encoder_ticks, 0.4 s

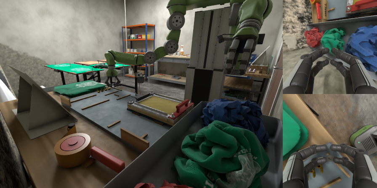R joints 51 8 44 48 137 123 -57, 386 -574 27, 0 0 -100, -80 60 0, 5, tips 18 -13 129, 18 8 128, -18 15 131, -18 -16 131. L joints 15 -15 56 104 140 134 122, 533 273 281, 64 0 -77, -77 0 -64, 3, tips 18 10 147, 18 -9 147, -18 -9 147, -18 9 147. Torso joints 744. Base. Camera 1073 334 356, -71 -62 -33, -65 76 -1
2627,2138,2545,2589,3610,3447,1404,5,18,-13,129,18,8,128,-18,15,131,-18,-16,131,2216,1879,2687,3227,3644,3570,3435,3,18,10,147,18,-9,147,-18,-9,147,-18,9,147,744,0,0,2048

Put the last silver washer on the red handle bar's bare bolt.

2575,1986,2730,2663,3487,3632,1345,5,18,-13,129,18,8,127,-18,9,128,-18,-9,128,2217,1878,2687,3227,3645,3571,3434,3,18,10,146,18,-10,146,-18,-9,147,-18,10,147,744,0,0,2048
